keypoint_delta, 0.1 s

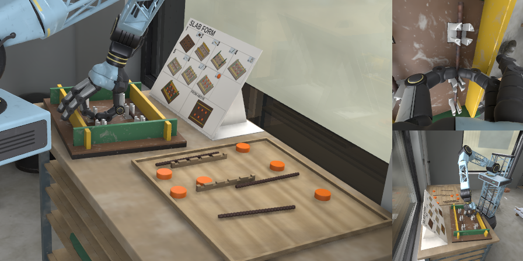R -257 718 1757, -32 94 -12, -87 -34 -36, 1, tips 0 -14 158, 30 95 176, 0 11 160, -30 94 176. Camera 1556, 2 39 92, 100 -6 0

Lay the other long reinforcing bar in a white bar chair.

R501500499496499498504502502t500521484i500501500m500467473r500500500
